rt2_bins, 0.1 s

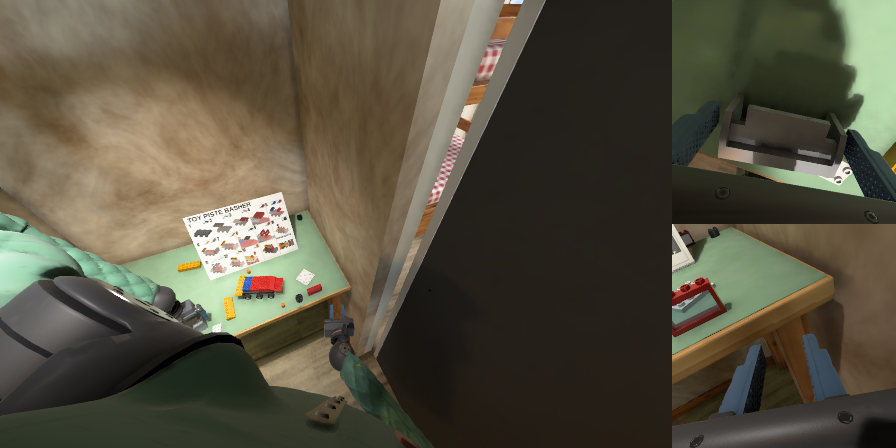R 504 210 -7, 82 47 -33, 48 -88 -5, 35. L 187 678 36, 0 0 -100, 89 -45 0, 110. Base. Head 25 45. Camera 129 44 912, 64 29 -71, 42 -91 0

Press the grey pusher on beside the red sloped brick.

0 128 128 128 128 128 128 175 128 128 128 128 128 128 93 128 128 128 128 128
